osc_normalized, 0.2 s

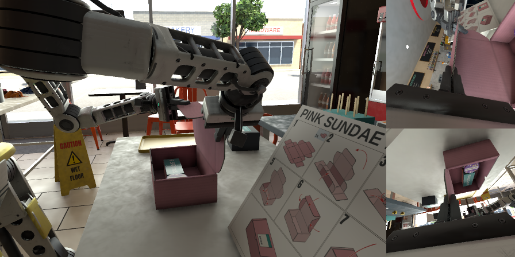R 566 -133 185, 0 69 -72, -100 0 1, 2. L 528 92 222, 52 -85 6, 11 0 -99, 2. Base. Camera 384 -688 357, 20 95 -25, 98 -21 -2

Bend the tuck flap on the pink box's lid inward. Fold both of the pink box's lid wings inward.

[0.000, 0.000, 0.000, 0.000, 0.000, 0.000, 0.99, 0.003, -0.003, 0.065, 0.009, 0.435, -0.005, 1.00, 0.000, 0.000, 0.000]
